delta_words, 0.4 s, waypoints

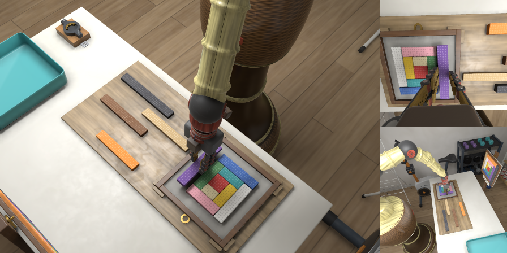R 61 1022 502, 0 100 0, -74 0 67, 28. Base. Camera 1093, 3 86 52, 100 -3 0

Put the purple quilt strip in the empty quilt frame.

R right 3 down 2 near 1 cw 1 close 8 B500500500
